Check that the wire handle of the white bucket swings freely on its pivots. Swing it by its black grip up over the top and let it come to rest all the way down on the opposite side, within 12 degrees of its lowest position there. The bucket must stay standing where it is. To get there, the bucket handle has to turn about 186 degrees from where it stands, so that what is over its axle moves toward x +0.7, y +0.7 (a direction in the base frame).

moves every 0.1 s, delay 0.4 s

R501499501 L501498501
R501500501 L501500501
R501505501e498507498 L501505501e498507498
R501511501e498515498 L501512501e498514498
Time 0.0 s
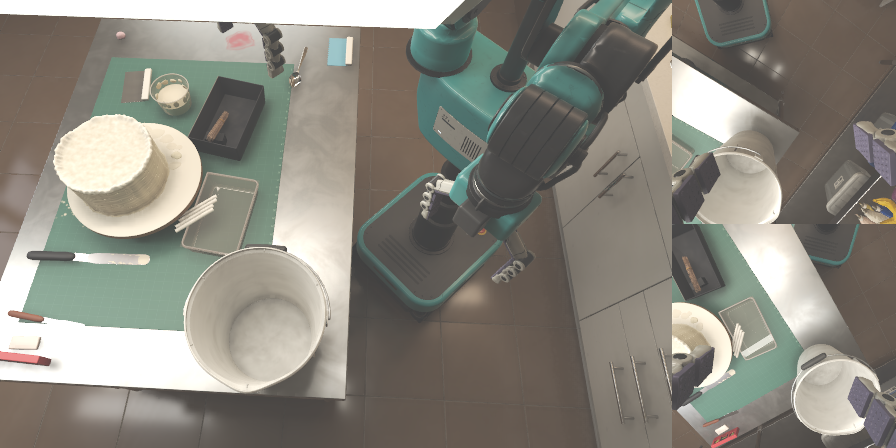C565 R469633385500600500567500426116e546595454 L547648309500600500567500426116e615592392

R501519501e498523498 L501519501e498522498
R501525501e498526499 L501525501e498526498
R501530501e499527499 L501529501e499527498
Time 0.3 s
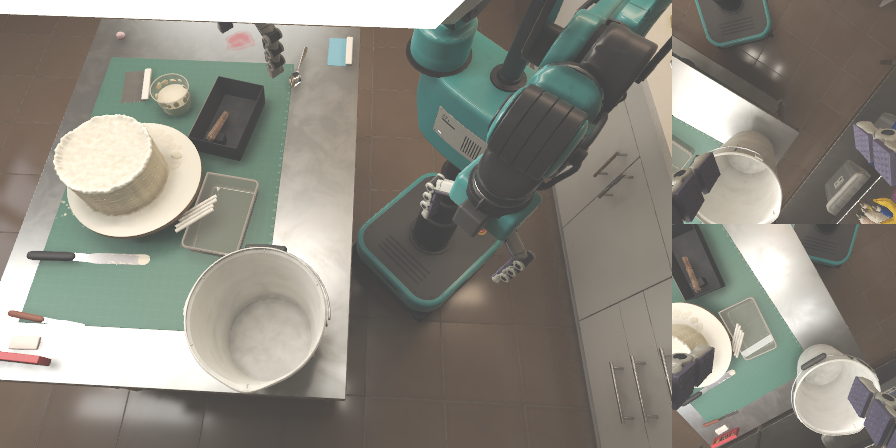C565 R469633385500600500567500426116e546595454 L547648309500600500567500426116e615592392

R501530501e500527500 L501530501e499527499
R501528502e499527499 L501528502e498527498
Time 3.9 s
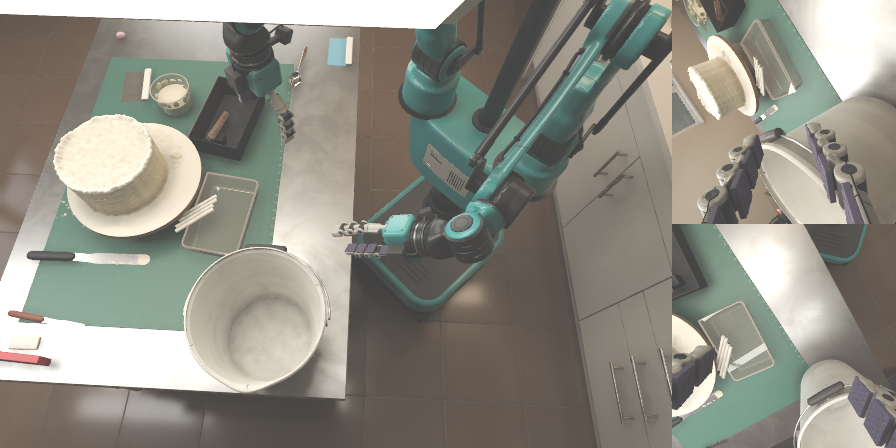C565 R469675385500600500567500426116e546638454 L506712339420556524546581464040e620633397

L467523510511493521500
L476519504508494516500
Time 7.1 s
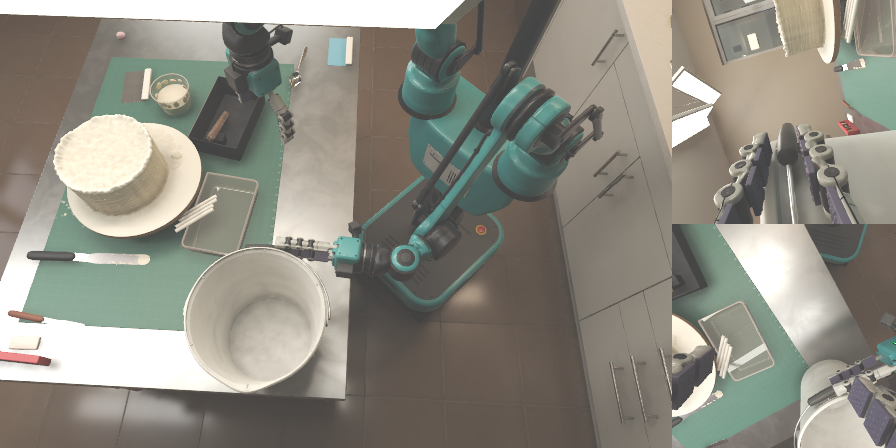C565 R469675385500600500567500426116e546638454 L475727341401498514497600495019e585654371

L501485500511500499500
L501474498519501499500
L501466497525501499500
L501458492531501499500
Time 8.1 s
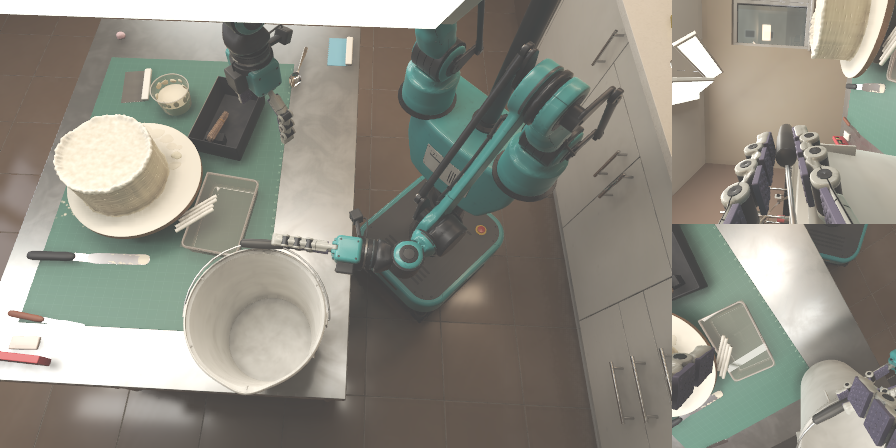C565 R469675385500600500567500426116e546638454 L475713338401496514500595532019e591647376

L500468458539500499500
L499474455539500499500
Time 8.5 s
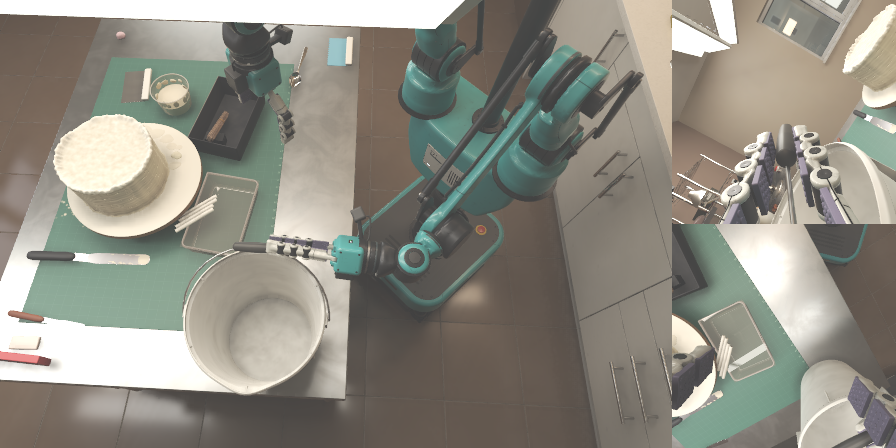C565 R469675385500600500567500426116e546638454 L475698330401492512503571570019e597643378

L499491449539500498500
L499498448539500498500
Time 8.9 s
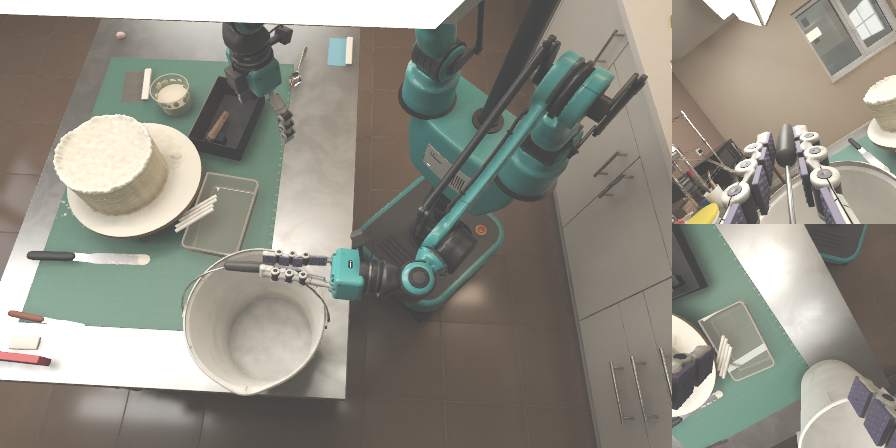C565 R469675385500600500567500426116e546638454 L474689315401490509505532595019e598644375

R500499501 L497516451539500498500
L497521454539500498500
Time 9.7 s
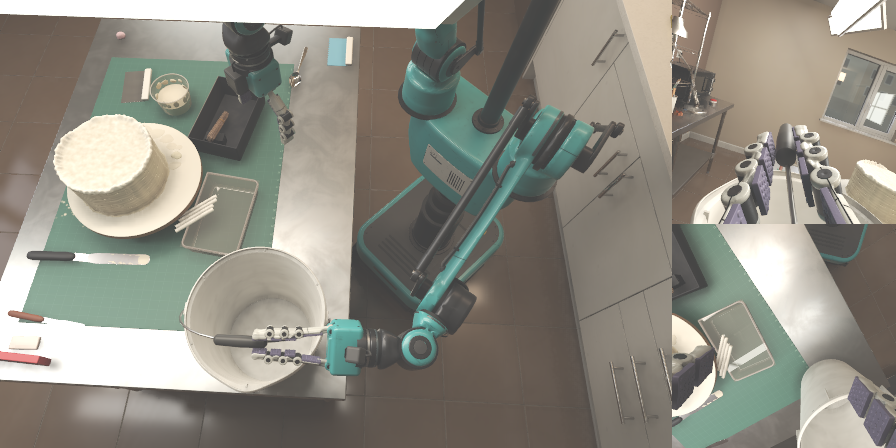C565 R469675385500600500567500426116e546637454 L472694281400490501506444583019e592657358

L499533486529500498500
L500527491523500498500
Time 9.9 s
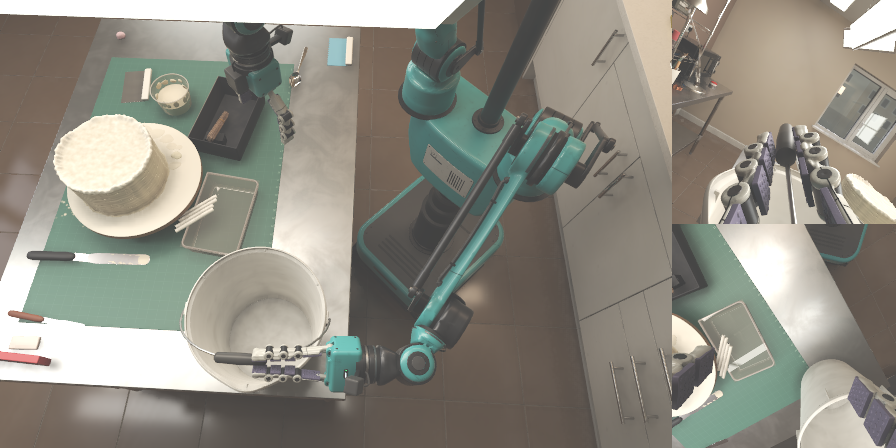C565 R469675385500600500567500426116e546637454 L472699275400491500506427568019e591662354

L500521495518500498514
L500515498511500499500
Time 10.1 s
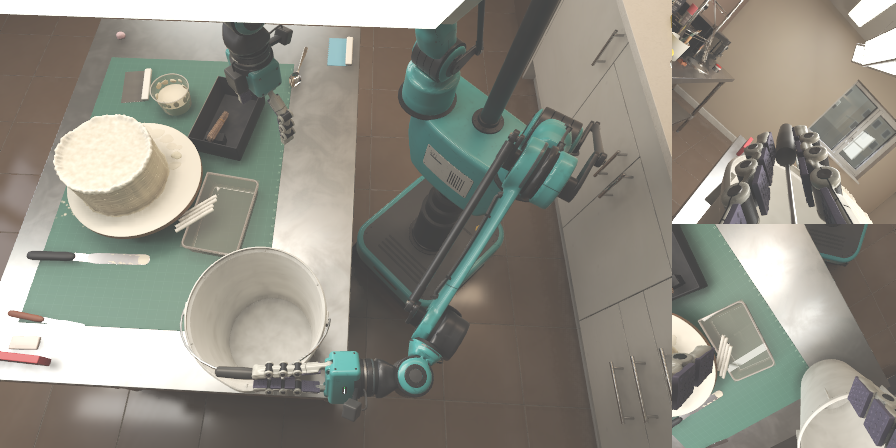C565 R469675385500600500567500426116e546637454 L471706270400493498505414550019e589667350

L500511500505500499527
L500508501
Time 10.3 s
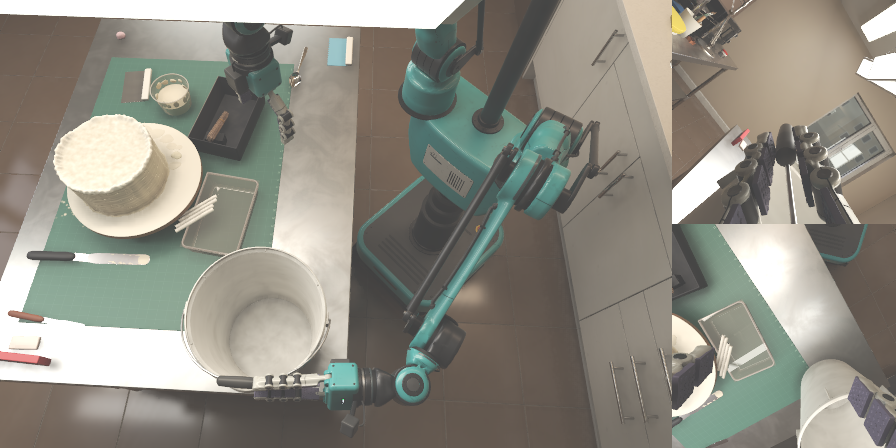C565 R469675385500600500567500426116e546637454 L471712267400494498505406534019e588672347

L500507502500500500516
L501507503
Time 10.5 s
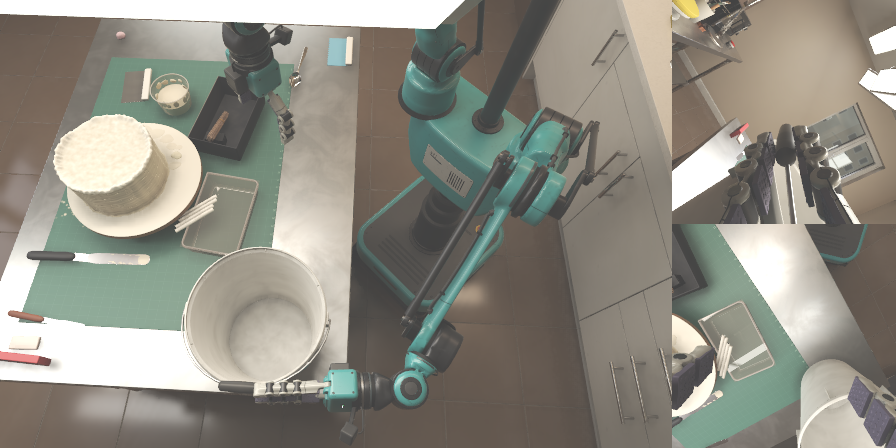C565 R469675385500600500567500426116e546637454 L471717266400495497504403522020e587674346

L501507503
hold
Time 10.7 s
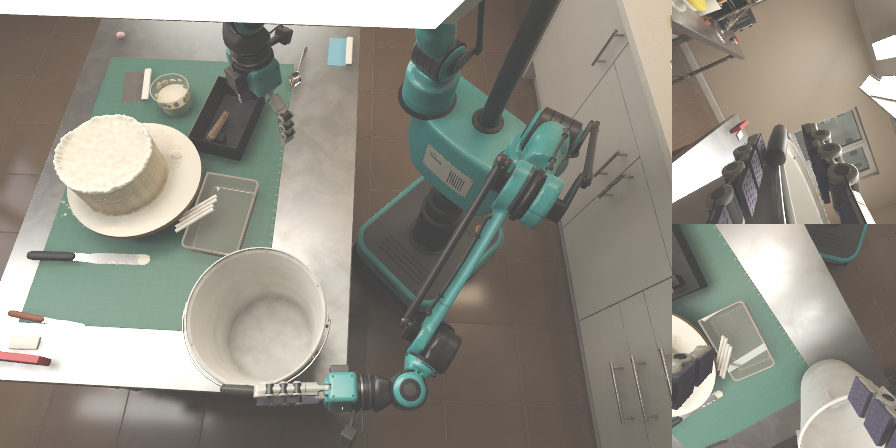C565 R469675385500600500567500426116e546637454 L471719265400496497503402518045e587675345

hold
hold
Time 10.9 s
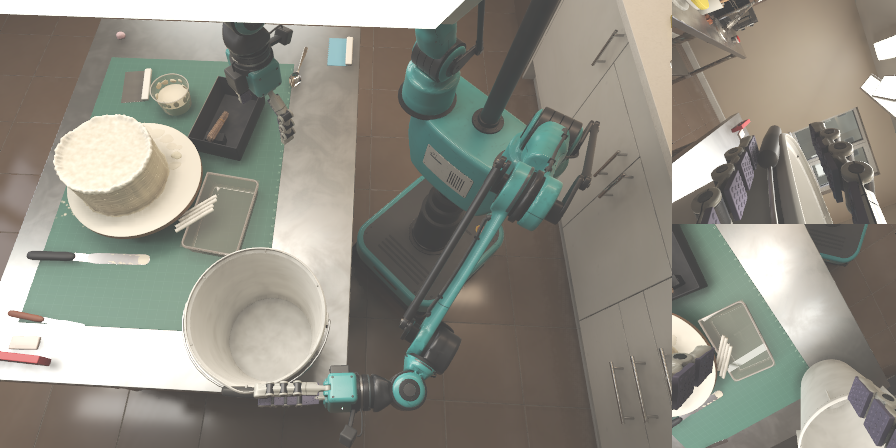C565 R469675385500600500567500426116e546637454 L471721265400496497503402518058e586676345

hold
hold
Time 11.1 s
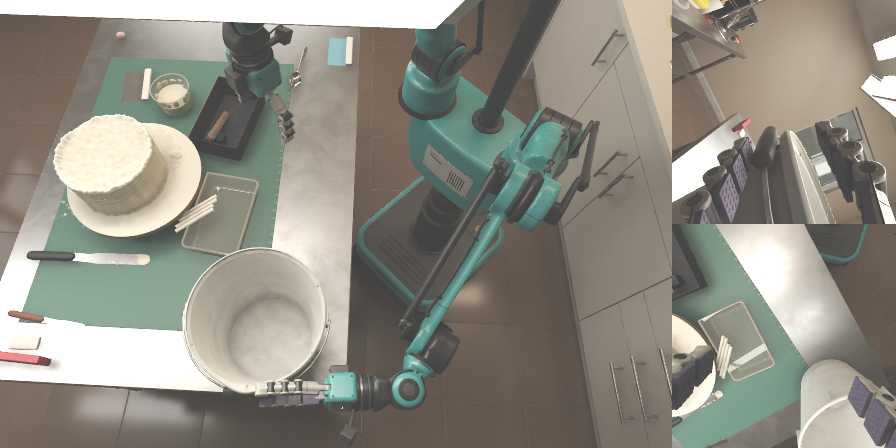C565 R469675385500600500567500426116e546637454 L471722266400496497504402517061e586677345

hold
L500498502
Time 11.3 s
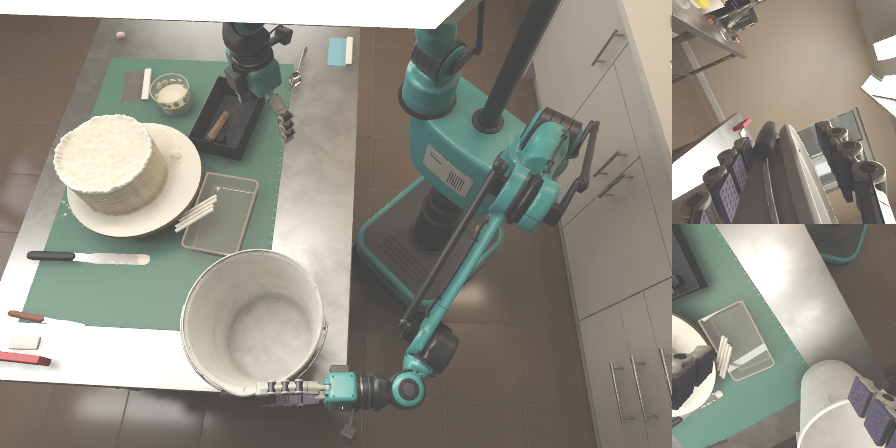C565 R469675385500600500567500426116e546637454 L471723266400496497504402517061e586677344

hold
hold
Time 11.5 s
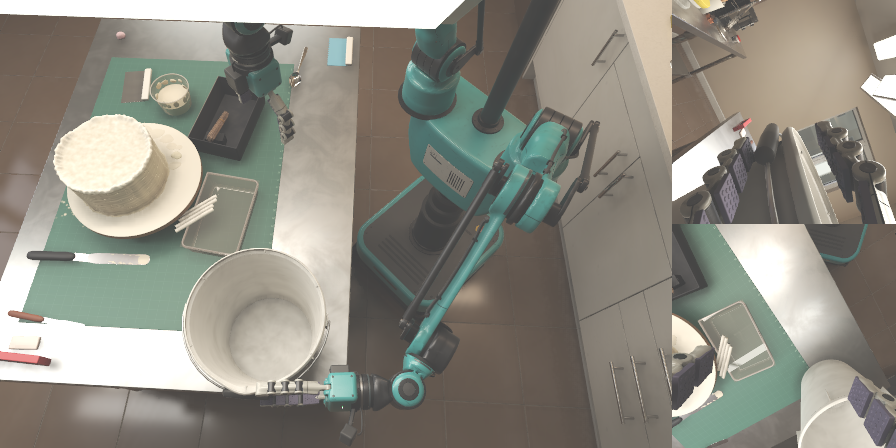C565 R469675385500600500567500426116e546637454 L471723266400496497503402518061e586677344

hold
L506497497499500500506
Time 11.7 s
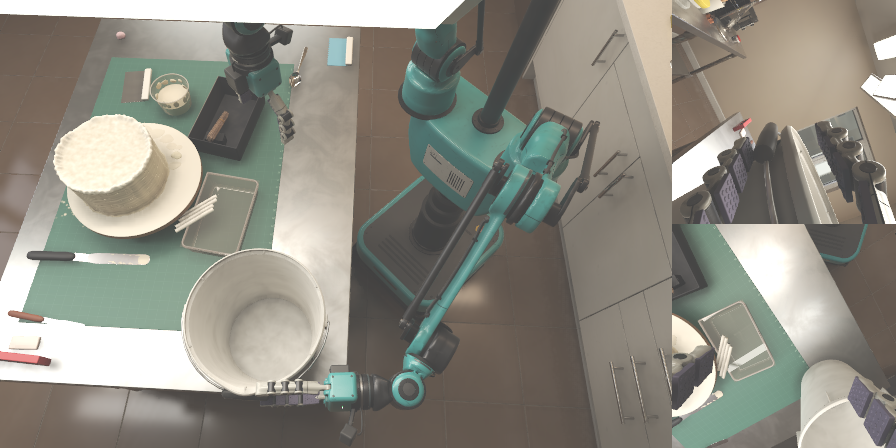C565 R469675385500600500567500426116e546637454 L471723266400496497503402518061e586677344

L513496491499500500525
L526492483
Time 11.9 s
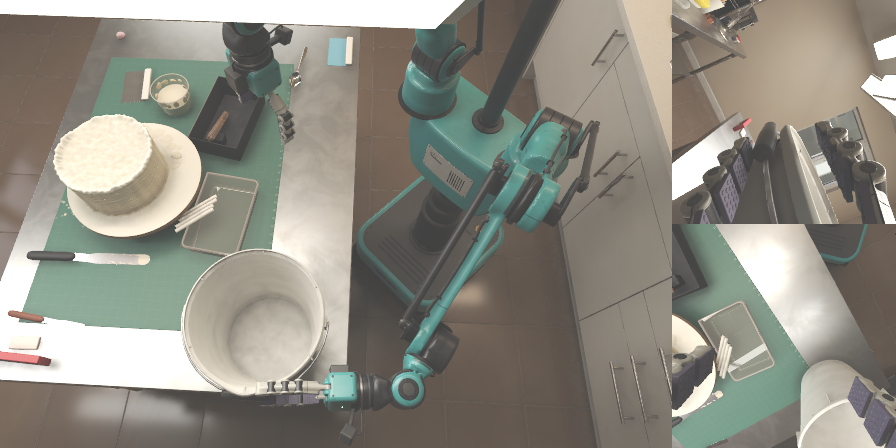C565 R469675385500600500567500426116e546637454 L471723266400496497503402518061e586677345

L538488477500500500540
L548482473500500500522
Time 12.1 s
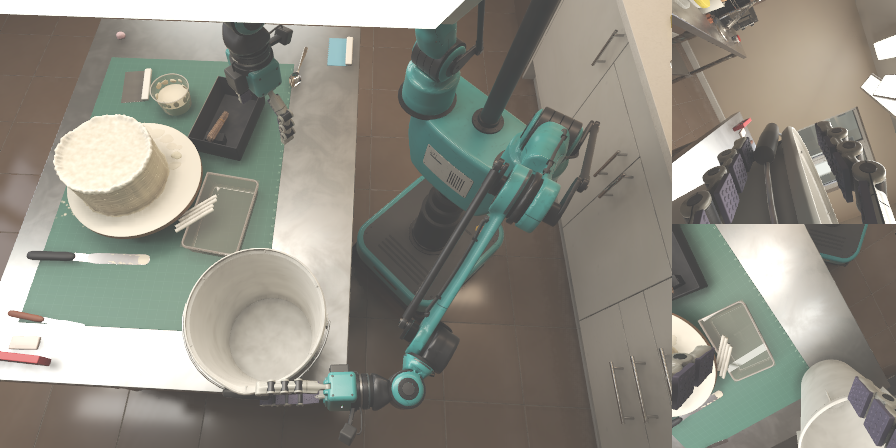C565 R469675385500600500567500426116e546637454 L471723266400496497503402518061e586677345

L553478471500500500517
L549477474
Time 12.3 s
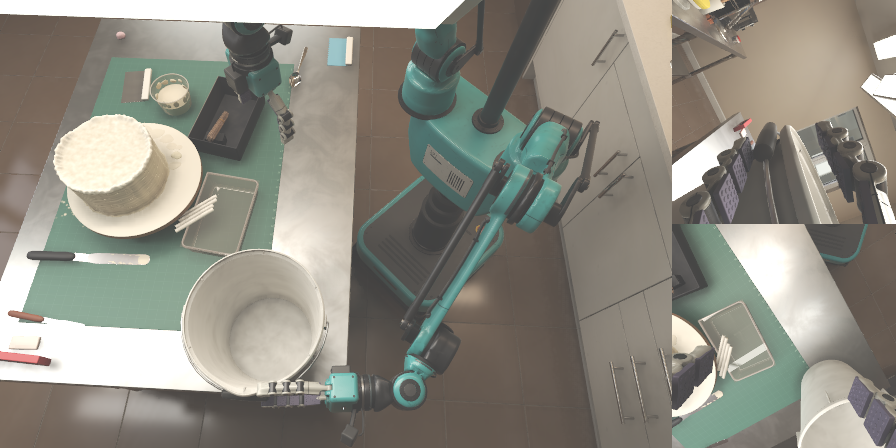C565 R469675385500600500567500426116e546637454 L472723265400496497503402518067e587677344

L540480480
L525486488
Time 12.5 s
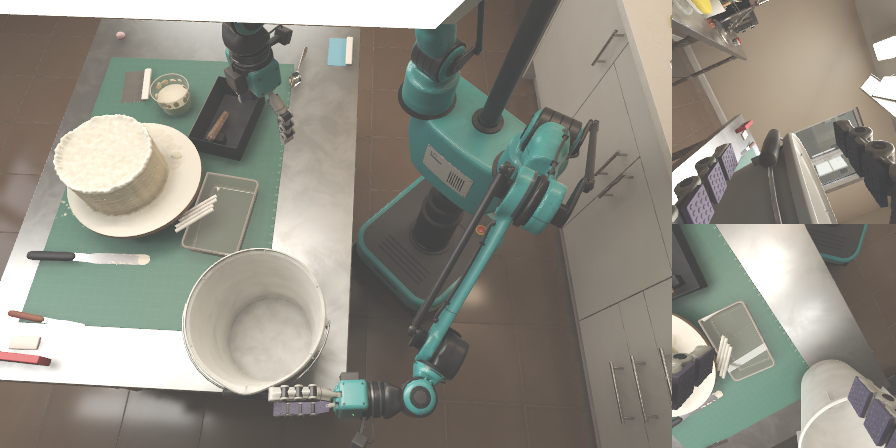C565 R469675385500600500567500426116e546637454 L477721261400496497503402518099e589676343

hold
hold
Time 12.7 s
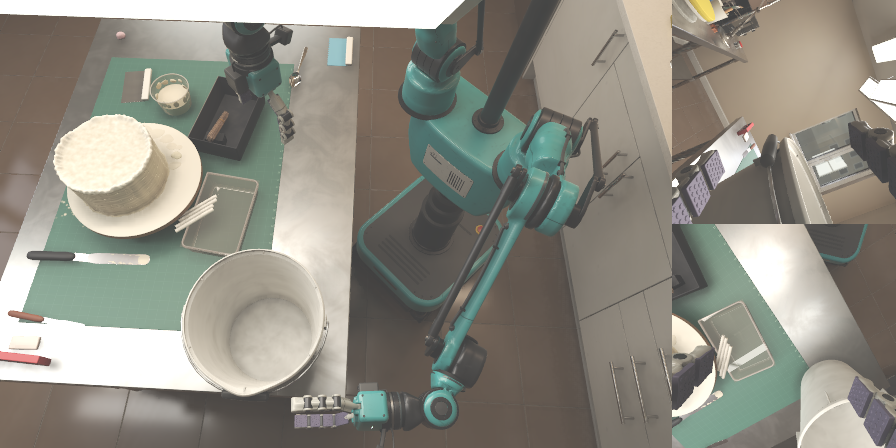C565 R469675385500600500567500426116e546637454 L486718256400496497503402518115e594675341

hold
hold
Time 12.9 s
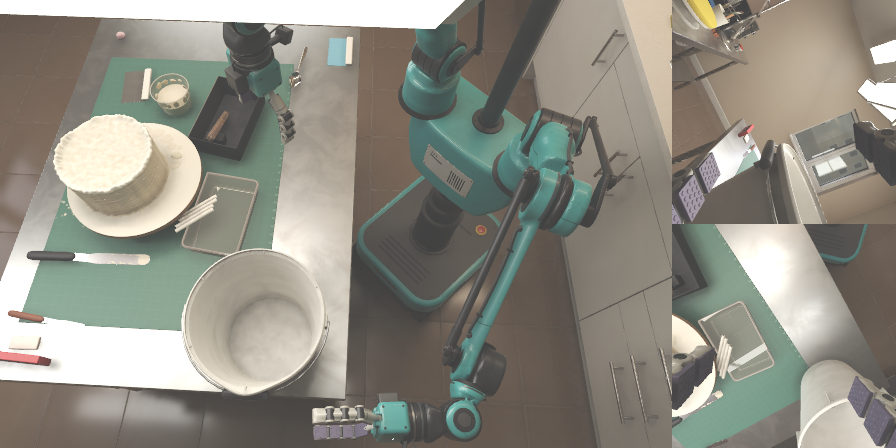C565 R469675385500600500567500426116e546637454 L494715252400496497503402518116e598673341

hold
hold
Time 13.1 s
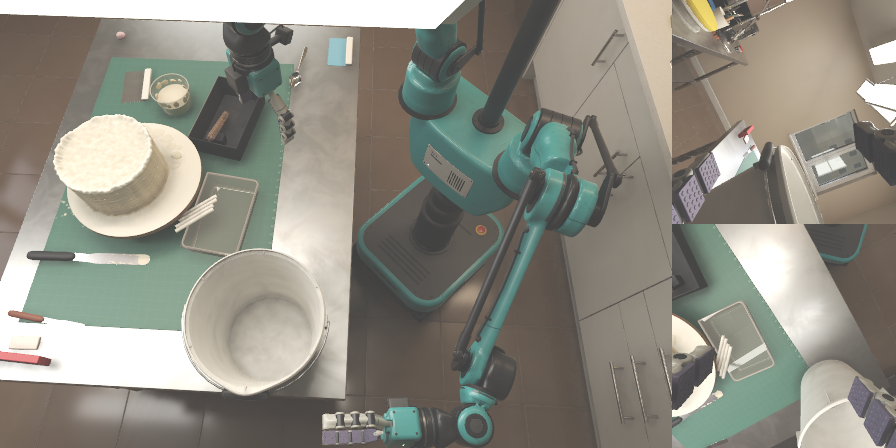C565 R469675385500600500567500426116e546637454 L496713250400496497503402518116e599673340

hold
hold
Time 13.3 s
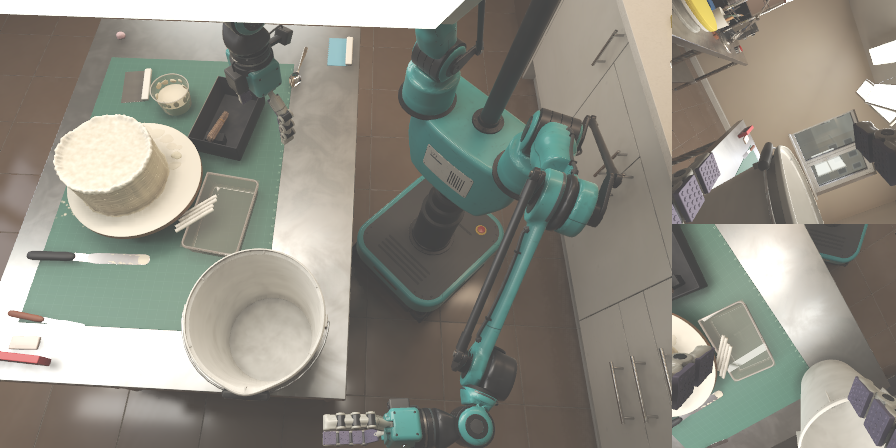C565 R469675385500600500567500426116e546637454 L496713250400496497503402518116e599673340

hold
L501498502
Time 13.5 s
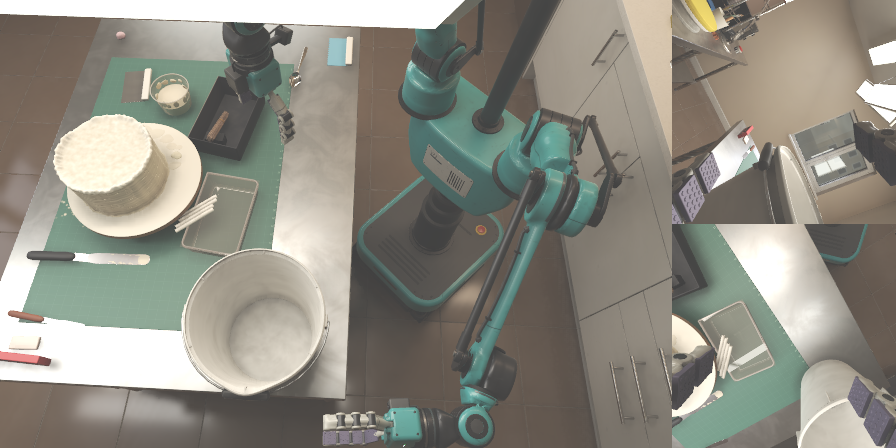C565 R469675385500600500567500426116e546637454 L497713250400496497503402518116e599673340

hold
hold
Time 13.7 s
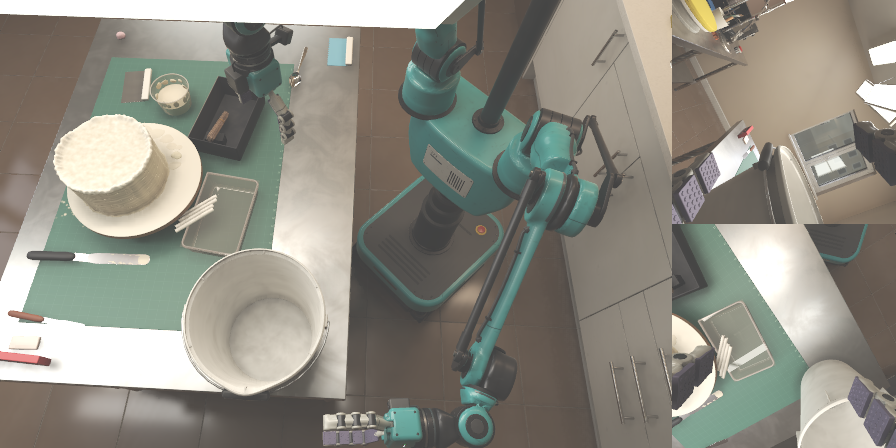C565 R469675385500600500567500426116e546637454 L497713250400496497503402518116e599673340

hold
hold
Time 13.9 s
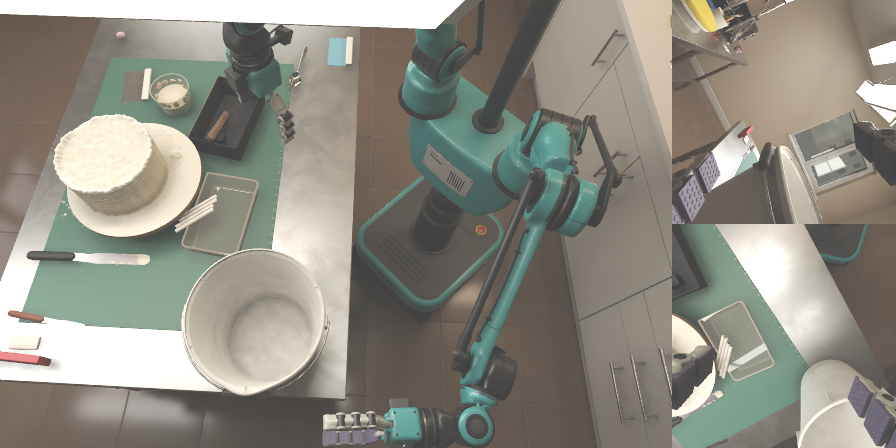C565 R469675385500600500567500426116e546637454 L497713250400496497503402518116e599673340

done
